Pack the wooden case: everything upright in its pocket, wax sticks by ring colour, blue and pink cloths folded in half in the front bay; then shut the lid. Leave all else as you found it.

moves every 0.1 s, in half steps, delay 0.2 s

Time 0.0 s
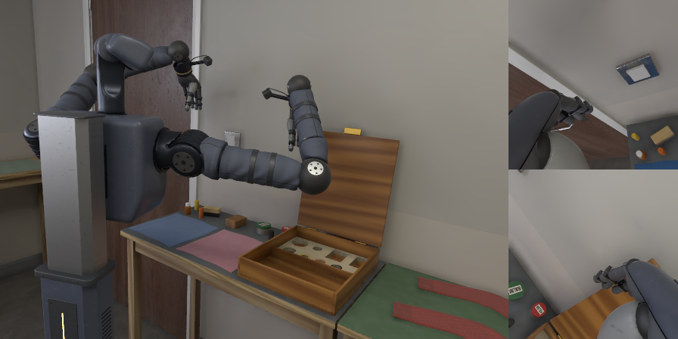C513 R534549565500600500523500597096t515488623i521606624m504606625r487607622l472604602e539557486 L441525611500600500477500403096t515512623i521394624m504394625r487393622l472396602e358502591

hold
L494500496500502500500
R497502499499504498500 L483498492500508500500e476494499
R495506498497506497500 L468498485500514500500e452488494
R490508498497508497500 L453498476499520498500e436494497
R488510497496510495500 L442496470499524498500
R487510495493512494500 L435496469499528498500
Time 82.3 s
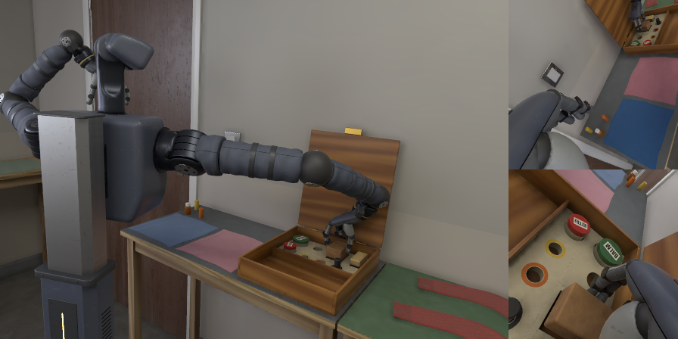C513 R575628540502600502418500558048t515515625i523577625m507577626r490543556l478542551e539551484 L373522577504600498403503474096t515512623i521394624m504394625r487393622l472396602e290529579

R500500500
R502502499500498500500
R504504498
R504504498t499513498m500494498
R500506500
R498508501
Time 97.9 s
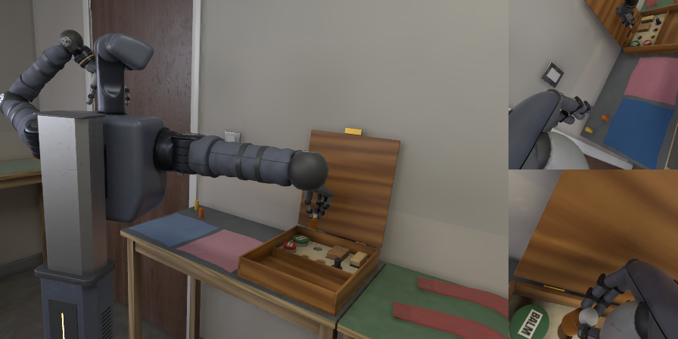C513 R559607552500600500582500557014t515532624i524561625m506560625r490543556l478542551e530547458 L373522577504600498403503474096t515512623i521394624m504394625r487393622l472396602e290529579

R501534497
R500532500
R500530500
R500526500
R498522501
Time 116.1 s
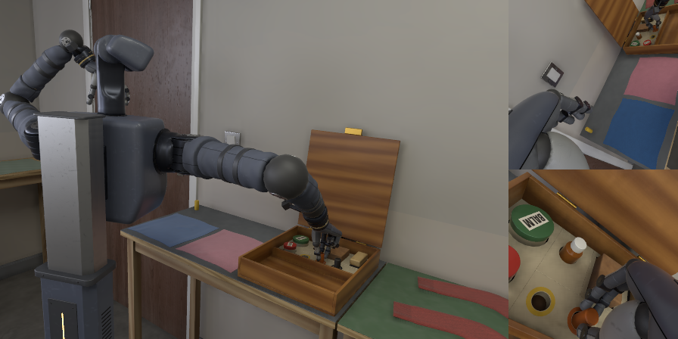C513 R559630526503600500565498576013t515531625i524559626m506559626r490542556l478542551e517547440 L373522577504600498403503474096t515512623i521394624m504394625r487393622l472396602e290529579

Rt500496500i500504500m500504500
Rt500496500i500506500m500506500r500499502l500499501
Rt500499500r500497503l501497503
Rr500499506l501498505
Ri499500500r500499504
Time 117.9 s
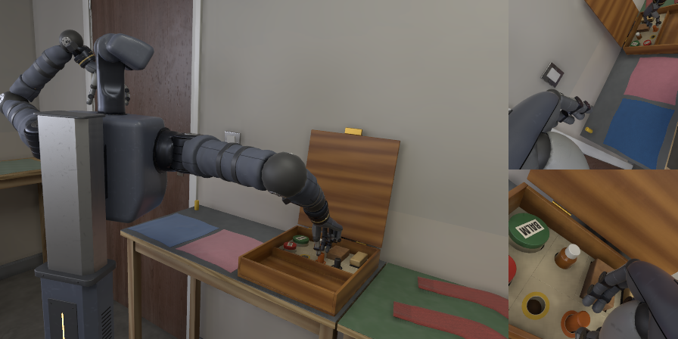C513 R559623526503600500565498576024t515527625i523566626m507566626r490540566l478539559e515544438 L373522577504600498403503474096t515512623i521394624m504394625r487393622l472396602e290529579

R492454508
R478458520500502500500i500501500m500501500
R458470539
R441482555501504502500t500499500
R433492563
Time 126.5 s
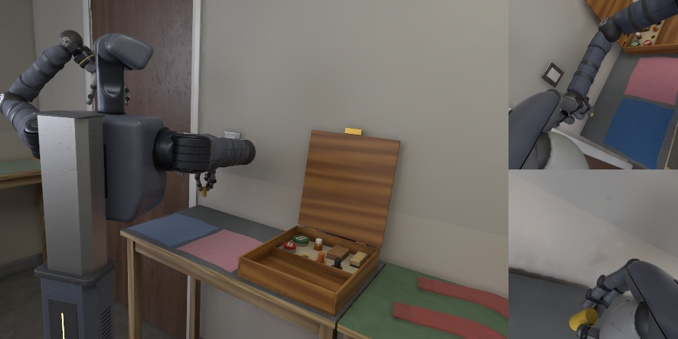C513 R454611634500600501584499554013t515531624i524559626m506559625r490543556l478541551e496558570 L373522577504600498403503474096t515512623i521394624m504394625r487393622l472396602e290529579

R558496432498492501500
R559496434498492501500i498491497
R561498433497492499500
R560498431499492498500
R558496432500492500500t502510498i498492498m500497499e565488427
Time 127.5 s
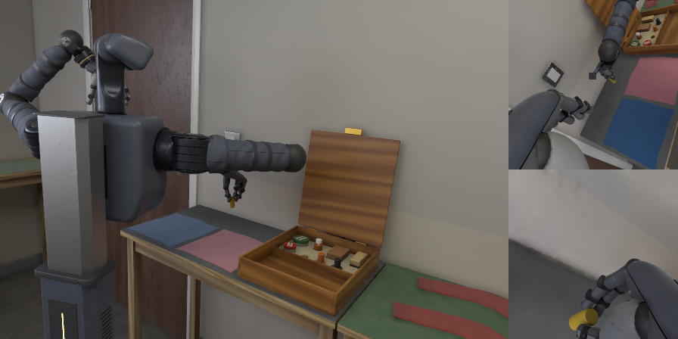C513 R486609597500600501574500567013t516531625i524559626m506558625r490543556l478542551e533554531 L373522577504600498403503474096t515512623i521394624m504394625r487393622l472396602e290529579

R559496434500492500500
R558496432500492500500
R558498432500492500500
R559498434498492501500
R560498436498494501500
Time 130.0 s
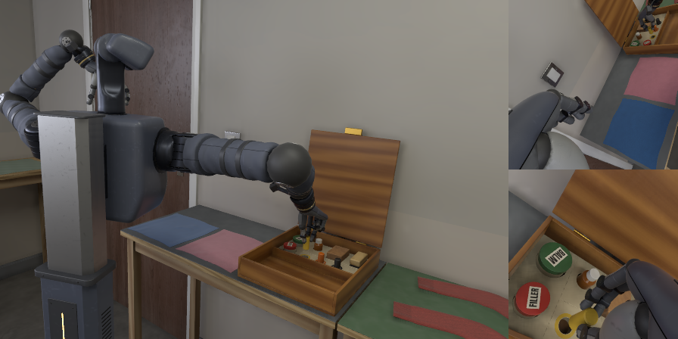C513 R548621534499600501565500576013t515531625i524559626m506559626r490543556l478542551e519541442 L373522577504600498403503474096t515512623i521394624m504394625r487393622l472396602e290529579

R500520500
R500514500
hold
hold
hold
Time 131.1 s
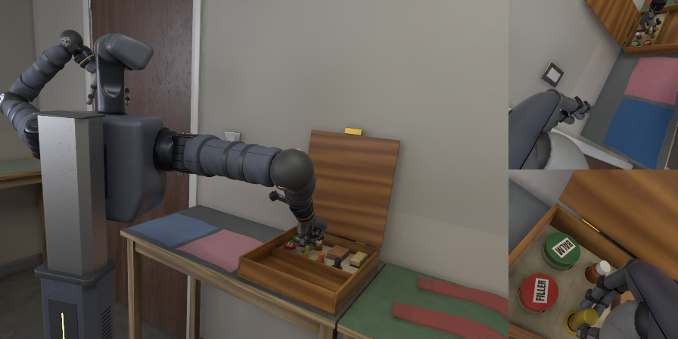C513 R548627534499600501565500576013t515531625i524559626m506559626r490543556l478542551e520544444 L373522577504600498403503474096t515512623i521394624m504394625r487393622l472396602e290529579

R500510500
R500508500
R500504500
R500502500
hold
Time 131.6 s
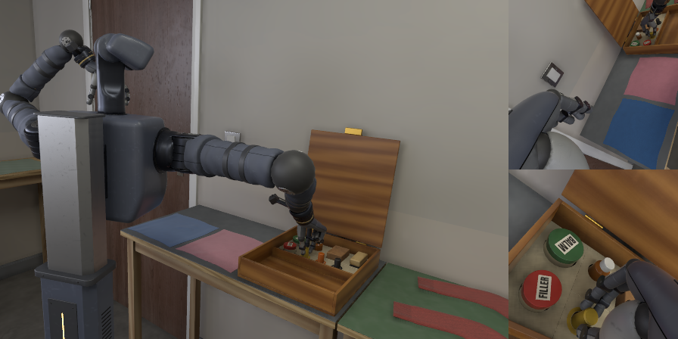C513 R548630534499600501565500576013t515531625i524559626m506559626r490543556l478542551e521545444 L373522577504600498403503474096t515512623i521394624m504394625r487393622l472396602e290529579

hold
Rt501504499i499496499m500499500
Rt500499500i500499500m500499500
Rt500498500i500502500m500502500
Rt500497500i500503500m500503500
Rt500497500i500504500m500505500
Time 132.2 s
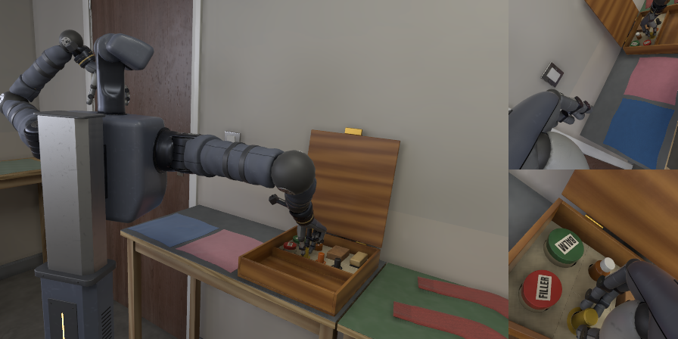C513 R548630535499600501565500576015t515529625i524560626m506559626r490543556l478542551e521545444 L373522577504600498403503474096t515512623i521394624m504394625r487393622l472396602e290529579

Rt500496500i500507500m500507500r500499502l500500501
Rt500499500i500505500m500505500r500500504l501497503
Ri500502499r500499504l500498503
Rl501498505
Rm500500499r500497504l501499504
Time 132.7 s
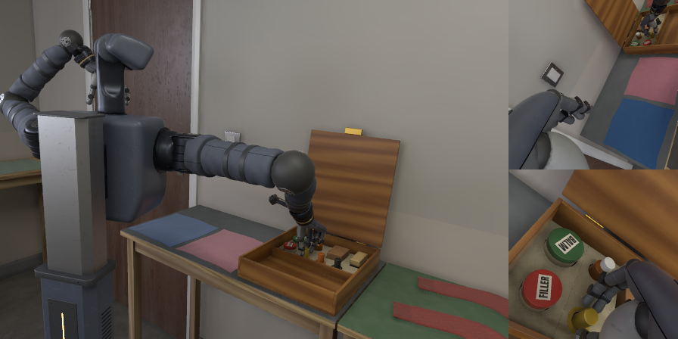C513 R548630534499600501565500576026t515526625i524567626m506567626r490543560l478540554e521545444 L373522577504600498403503474096t515512623i521394624m504394625r487393622l472396602e290529579

Rt500501500r500498504l501499504
hold
Rr500500502
Rr500500502l500500501
hold
R500492500
R500482500
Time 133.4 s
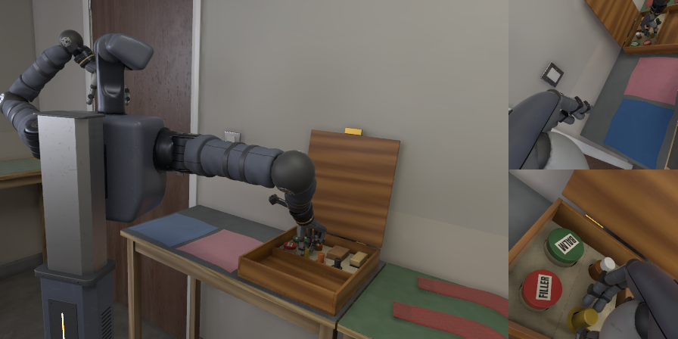C513 R548630534499600501565500576024t515527625i524566625m506567625r490540565l479539559e521545444 L373522577504600498403503474096t515512623i521394624m504394625r487393622l472396602e290529579

R500470500
R498460501
R496456500t500499499i500501500m500501500
R495454498
R488452498503496501500t500496500i500504500m500504500e481488482
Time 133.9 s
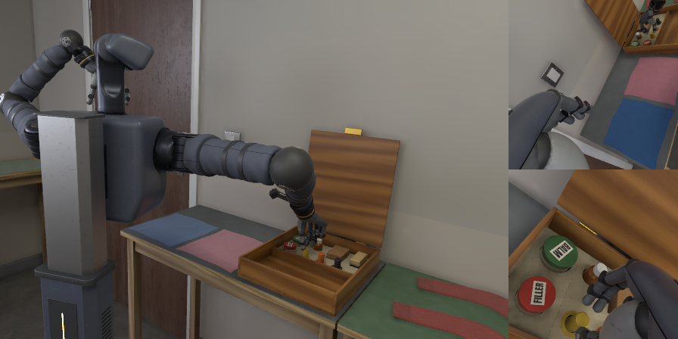C513 R548622534499600501565500576024t515527625i524566625m506567625r490540566l478539560e519542442 L373522577504600498403503474096t515512623i521394624m504394625r487393622l472396602e290529579

R481452497503494503500
R474452494502494506500t500493500i500507500m500507500
R466454493502492506500
R466462493504490505500t500494500i500506500m500506500
R474474494
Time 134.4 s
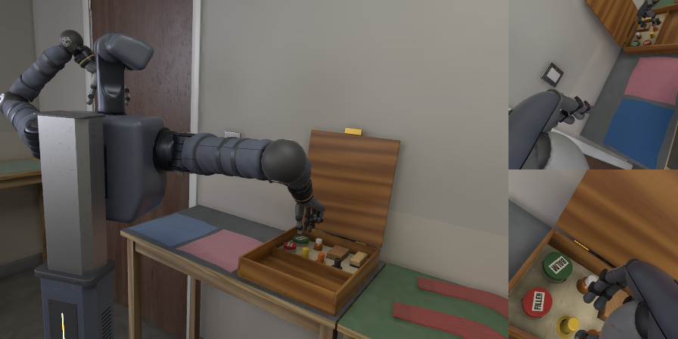C513 R543609533497600503562500579036t515522624i524573625m506573625r490540566l478539560e513536437 L373522577504600498403503474096t515512623i521394624m504394625r487393622l472396602e290529579

R484484498502496504500m500502500
hold
hold
hold
hold
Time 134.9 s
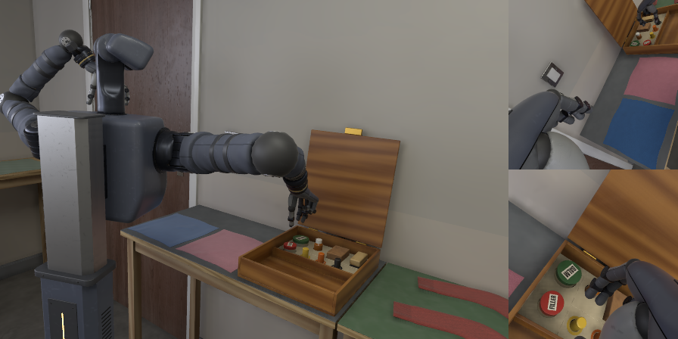C513 R538604533494600504558500582045t515517624i524577625m506577625r490540566l478539560e510534435 L373522577504600498403503474096t515512623i521394624m504394625r487393622l472396602e290529579

hold
R501500502 B499500500
R502500506 B497500500
R502500510 B495500500
R502498510 B494500500
R503498512 B493500500
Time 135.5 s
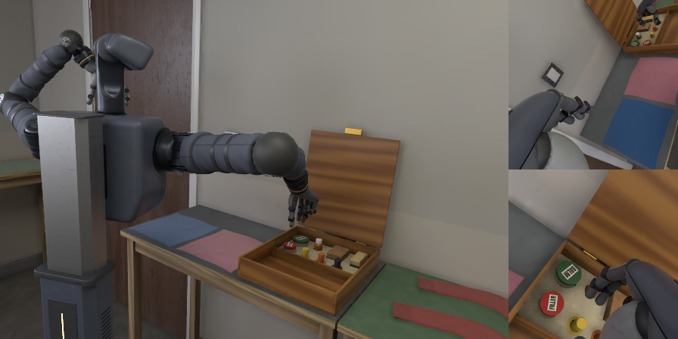C513 R538604533494600504558500582045t515517624i524577625m506577625r490540566l478539560e511535435 L372522576504600498403503474096t515512623i521394624m504394625r487393622l472396602e290529578

R503500516e515512511 B492500500
R504500520 B490500500
R507500521 B489500500
R505500522 B488500500
R506500524 B487500500
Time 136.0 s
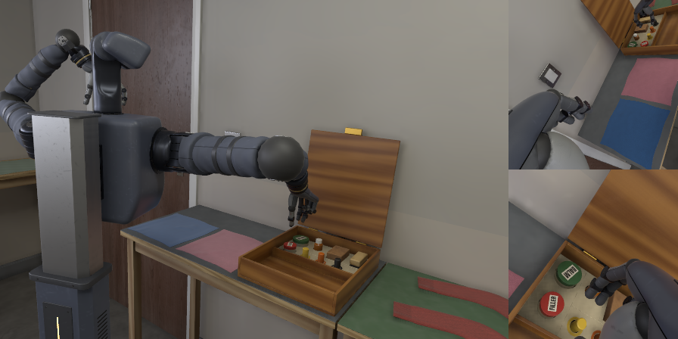C513 R538604533494600504558500582045t515517624i524577625m506577625r490540566l478539560e514537434 L371522572504600498403503474096t515512623i521394624m504394625r487393622l472396602e288529573

R506500525 B486500500
R505500528 B486500500
R506498530 B485500500
R506500530 B484500500
R506500530 B484500500
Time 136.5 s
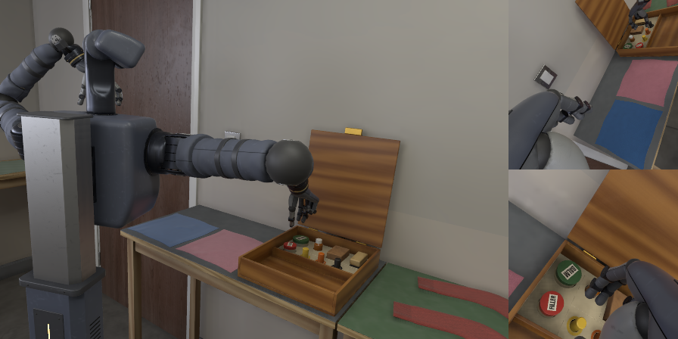C513 R538604533494600504558500582045t515517624i524577625m506577625r490540566l478539560e519538433 L370522564504600498403503474096t515512623i521394624m504394625r487393622l472396602e286529565

R506500530 B484500500
R507500532 B484500500
R507500532e519514529 B483500500
R507498532e517516525 B483500501
R508498529 B484500501
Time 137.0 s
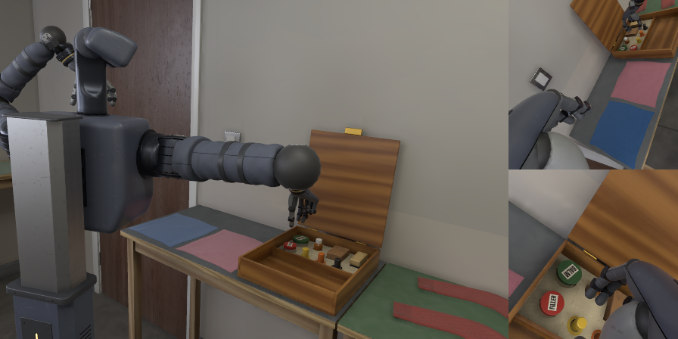C513 R538604533494600504558500582045t515517624i524577625m506577625r490540566l478539560e522541431 L367522556504600498403503474096t515512623i521394624m504394625r487393622l472396602e284529556

R508498529 B485500500
R506500530 B485500500
R506500530 B486500500
R506500525 B487500500
R506500524 B487500500
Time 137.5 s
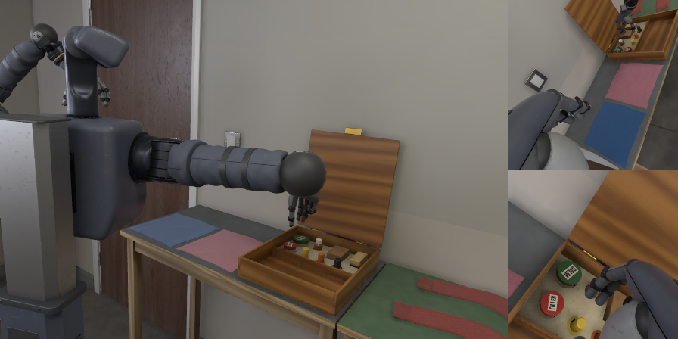C513 R538604533494600504558500582045t515517624i524577625m506577625r490540566l478539560e525543431 L365522547504600498403503474096t515512623i521394624m504394625r487393622l472396602e283529548

R505500522 B488500500
R504500520 B489500500
R503500518 B491500500
R503500516 B492500500
R502500514 B493500500
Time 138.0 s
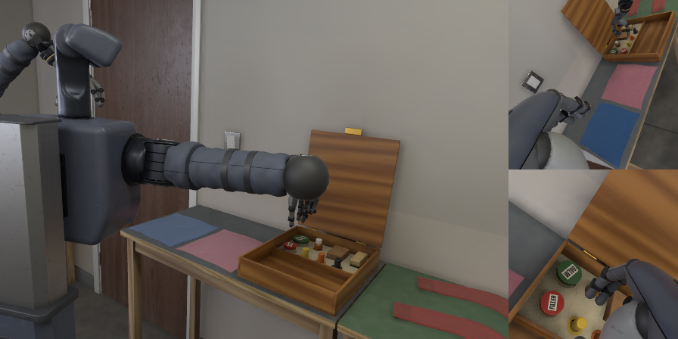C513 R538604533494600504558500582045t515517624i524577625m506577625r490540566l478539560e526544430 L364522541504600498403503474096t515512623i521394624m504394625r487393622l472396602e281529542

R502500510 B494500500
R502500506 B496500500
R502500504
R500500504
hold
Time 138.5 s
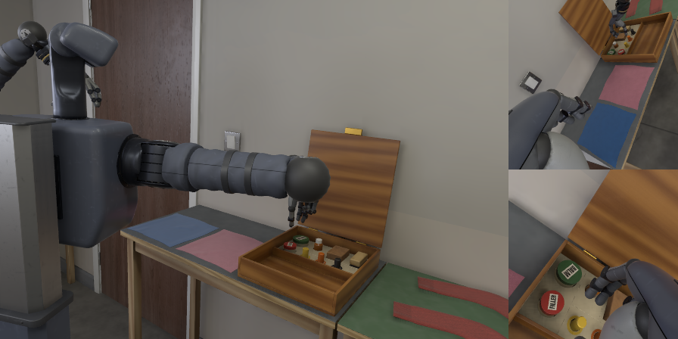C513 R538604532494600504558500582045t515517624i524577625m506577625r490540566l478539560e526545430 L363522537504600498403503474096t515512623i521394624m504394625r487393622l472396602e281529539

R500500504 L501500502 B500500498
R499500503 L502500499 B500500496
R497500503 L504500498500502500500 B500500494
R496500506500498500500 L504500500 B500500493
R495500509 L505500502 B499500491
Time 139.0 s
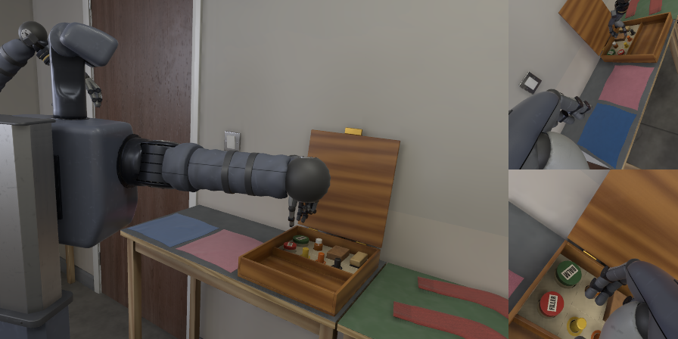C513 R538604532494600504558500581045t515517624i524577625m506577625r490540566l478539560e526545430 L364522538504600498403503475096t515512623i521394624m504394625r487393622l472396602e282529541

R493500514500498500500 L505500502500502500500 B500500490
R491500515500496500500 L504500500 B500500488
R489500520500496500500 B500500487
R488500523500496500500 L503500503 B500500486
R487500525500496500500 L503498501500502500500 B500500485
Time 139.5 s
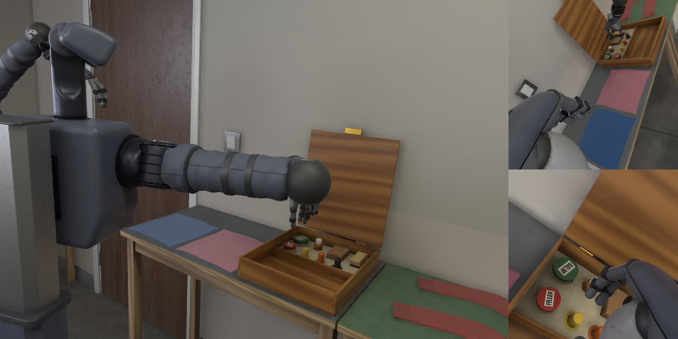C513 R539604530494600504559500581045t515517624i524577625m506577625r490540566l478539560e527546428 L369522539504600498402503480096t515512623i521394624m504394625r487393622l472396602e286529546

R486500528500494500500 L503500501 B500500483
R485500530500494500500 L504500500 B500500482
R484500533500494500500 B500500481
R481500536500492500500 L503500501 B500500480
R480498539500492500500 L503500501500502500500 B500500479
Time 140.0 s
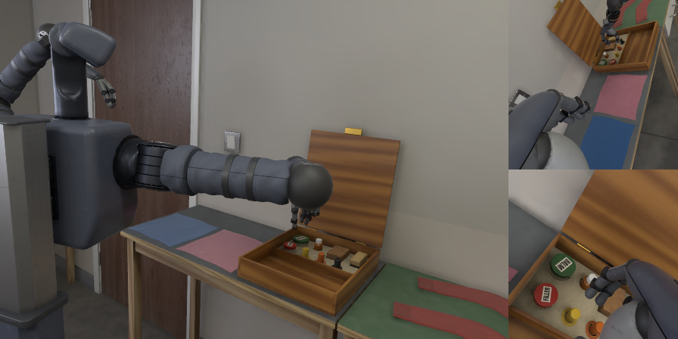C513 R540604528494600504560500580045t515517624i524577625m506577625r490540566l478539560e527548426 L375522540503600497401503487096t515512623i521394624m504394625r487393622l472396602e293529553

R478498540500492500500 B500500479
R479500542502492499500 L502500499 B500500478
R477500544502492499500 L502500499 B500500477
R477500544500492500500 L502500499 B500500477
R476500545500492500500 B500500477
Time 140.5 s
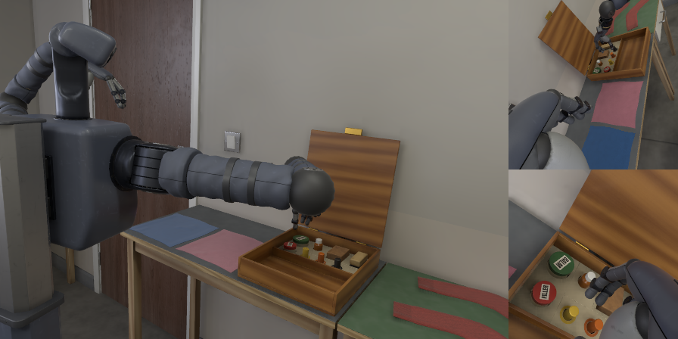C513 R541604527494600505561500579045t515517624i524577625m506577625r490540566l478539560e528550425 L383522542503600497400503496096t515512623i521394624m504394625r487393622l472396602e303529561

R474500546500492500500e510502544 B500500476
R475500548500490500500 L502500499500502500500 B500500476
R476498547500490500500 B500500476
R475500548500490500500 B500500476
R475498550502492499500 B500500475
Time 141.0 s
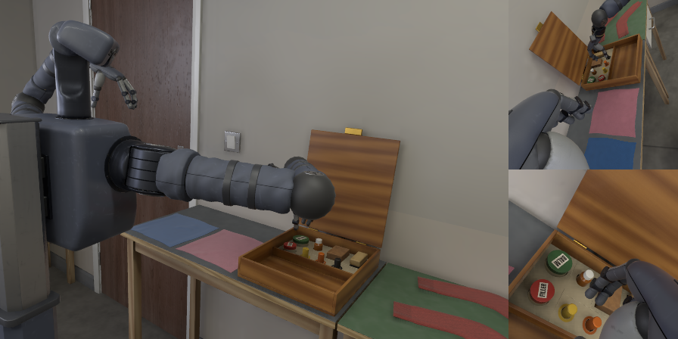C513 R541604527494600504561500579045t515517624i524577625m506577625r490540566l478539560e528552424 L391522542503600497400503506096t515512623i521394624m504394625r487393622l472396602e313528569

R475498550502492499500 B500500476
R475500548500490500500 B500500477
R475500548500490500500 L498500501 B500500477
R475500548500490500500 B500500477
R476500547500492500500 B500500478
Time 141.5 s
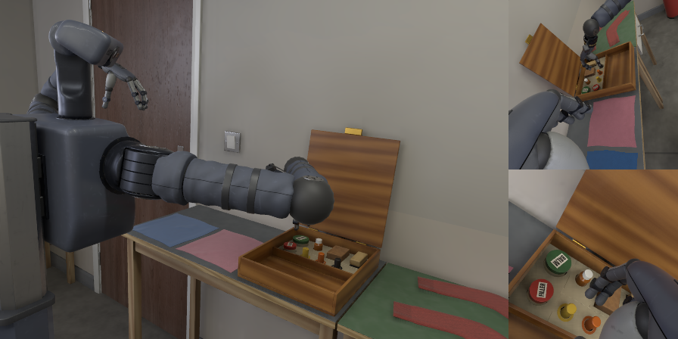C513 R541604526494600504561500579045t515517624i524577625m506577625r490540566l478539560e527554424 L399522541502600496401503516096t515512623i521394624m504394625r487393622l472396602e324528576

R476500547500492500500e505498542 L498500501500498500500 B500500479
R477498544500492500500 B500500480
R477498542500492500500 L496500500 B500500481
R479500542500492500500 B500500482
R480500539502492499500 L497498499 B500500483
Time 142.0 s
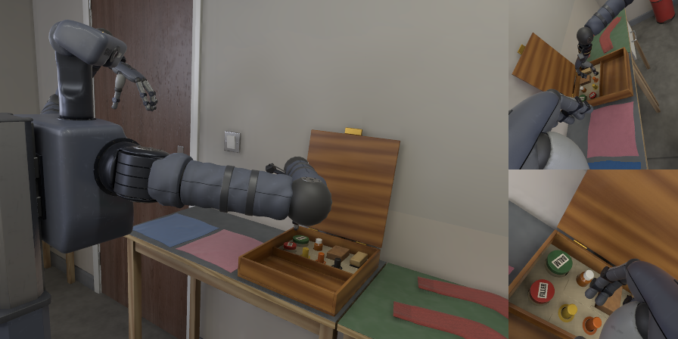C513 R541604527494600504561500579045t515517624i524577625m506577625r490540566l478539560e526555425 L406522540502600496403503523096t515512623i521394624m504394625r487393622l472396602e333529580

R481500536502492499500 L498498501 B500500484
R482500534500492500500 L498500501500498500500 B500500485
R484500533500494500500 L496500500 B500500486
R483500531500494500500 L496500500 B500500488
R484500529500494500500 L496500502 B500500489
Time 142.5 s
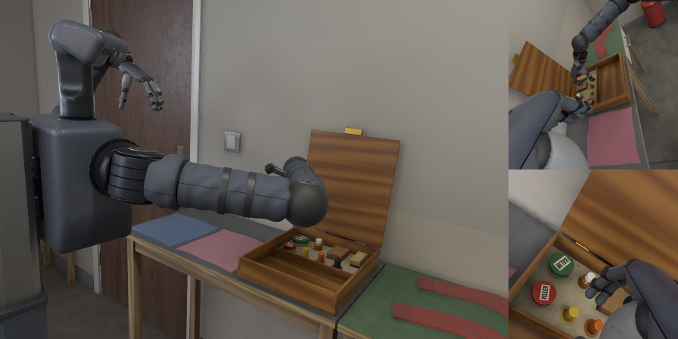C513 R540604528494600504560500580045t515517624i524577625m506577625r490540566l478539560e525556425 L411522539502600496404503528096t515512623i521394624m504394625r487393622l472396602e340529583

R487498525500496500500 L496500502500498500500 B500500491
R488498523500496500500 L496500500 B500500492
R491500519 L494500500 B500500494
R491500515502498499500 L494500500500498500500 B500500495
R492500512500498500500 L496500502
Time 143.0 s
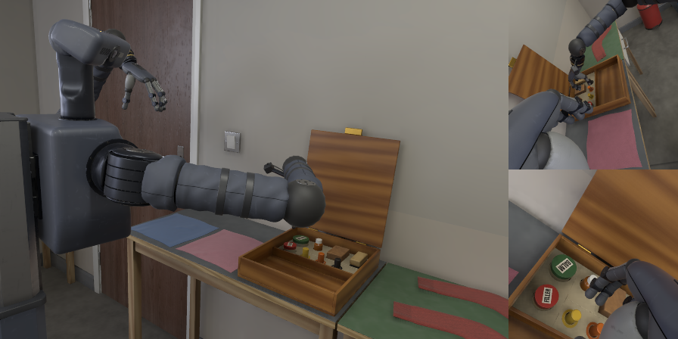C513 R539604530494600504560500580045t515517624i524577625m506577625r490540566l478539560e524557427 L413522539502600496405503531096t515512623i521394624m504394625r487393622l472396602e344529585

R494500511500496500500 L496500502 B500500499
R497500508e500494506 L496500502500498500500
R496500506 L496500500
R497498503 L496500500
R498500501
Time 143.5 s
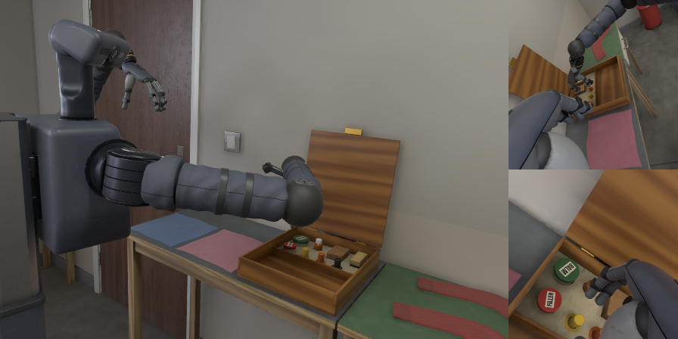C513 R539604532494600504558500581045t515517624i524577625m506577625r490540566l478539560e524556429 L412522539502600496405503530096t515512623i521394624m504394625r487393622l472396602e343529585

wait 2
R500500500
hold
Li501500500r500513502l500503502
Li502500500m501500500r501546492l502524507
Li502500500m502500500r502561468l506556494
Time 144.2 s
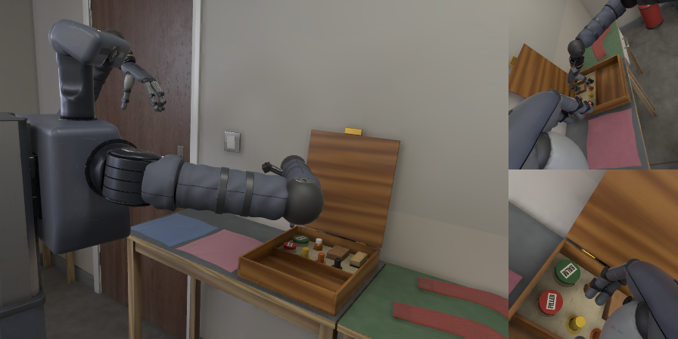C513 R538604532494600504558500581045t515517624i524577625m506577625r490540566l478539560e524556429 L412522539502600496405503530096t515512623i521394624m504394625r487393622l472396602e343529585

Lr502549450l507561465
Lr502521458l504538454
Ll501509465
Ll500500488
Lr500500495l501499495
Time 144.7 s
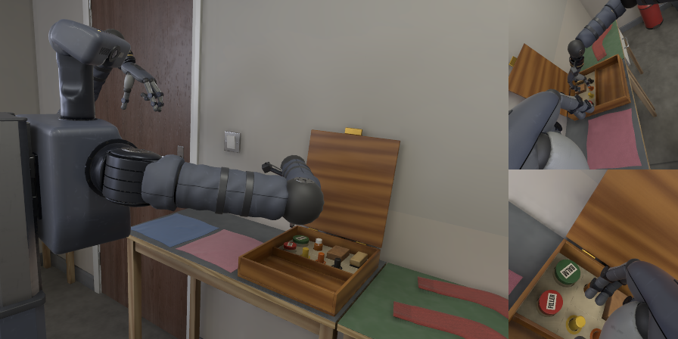C513 R538604532494600504558500581045t515517624i524577625m506577625r490540566l478539560e524556429 L412522539502600496405503530096t515512623i523394624m506394625r490460573l478463569e343529585

R493500503 L498506505500498500500r500500498
R482500508t500499500i500501500m500501500 L497516512500492500500t500498501i501501501m500502500r500500496
R465500515501500502500 L496532526498486501500t500496501i500503501l500499499
R449498524t500498500 L494544537497482499500t500499500i500503501m500501500
R438500528501500502500i500501500m500501500 L492556547497476499500t500499500m500502500
